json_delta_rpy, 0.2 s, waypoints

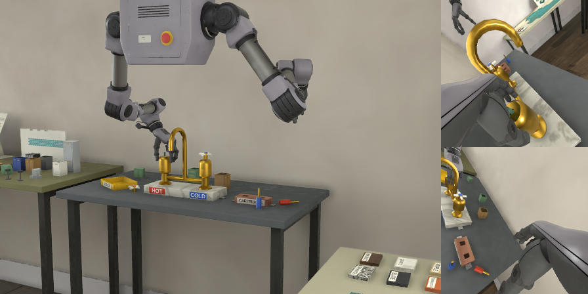R 409 -305 358, 0 0 -100, 85 53 0, 96, tips 15 -12 123, 26 105 124, 5 106 125, -16 106 122, -40 102 103. L 419 297 153, 0 0 -100, 10 100 0, 69, tips 15 -5 124, 24 -89 126, 5 -89 125, -11 -40 66, -27 -38 60. Base. Camera -1658 -1075 561, 88 46 -14, 46 -89 0

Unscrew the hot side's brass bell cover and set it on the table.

{"right": {"position": {"x": 0.1, "y": -0.1, "z": 0.2}}, "left": {"position": {"x": 0.3, "y": -0.1, "z": -5.5}, "thumb": {"thumb_x": 0.0, "thumb_y": 0.2, "thumb_z": 0.0}, "index": {"index_x": 0.2, "index_y": -0.1, "index_z": 0.0}, "middle": {"middle_x": 0.0, "middle_y": -0.4, "middle_z": 0.1}, "ring": {"ring_x": 0.0, "ring_y": 0.0, "ring_z": 0.3}, "little": {"little_x": 0.0, "little_y": 0.0, "little_z": 0.3}}, "base": {"forward": -0.1, "left": -0.2, "turn_left": 0.0}}
